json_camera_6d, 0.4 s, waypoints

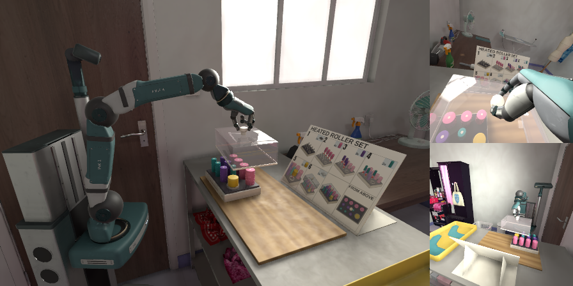R 112 -60 916, 10 77 63, 98 4 -20, 14, tips 15 27 124, 15 67 125, 6 45 63. Base. Camera 550, -2 -95 -32
{"arm": {"position": [0.112, -0.060, 0.916], "rotation": [0.175, -0.640, 0.748, 0.979, 0.036, -0.198], "gripper": 0.014, "thumb": [0.015, 0.027, 0.124], "index": [0.015, 0.067, 0.125], "middle": [0.006, 0.045, 0.063]}, "base": [0.000, 0.000, 0.000]}

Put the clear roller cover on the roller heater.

{"arm": {"position": [0.076, -0.029, 1.004], "rotation": [0.039, -0.646, 0.763, 0.998, -0.007, -0.057], "gripper": 0.000, "thumb": [0.016, 0.039, 0.121], "index": [0.016, 0.056, 0.122], "middle": [0.006, 0.045, 0.062]}, "base": [0.000, 0.000, 0.000]}
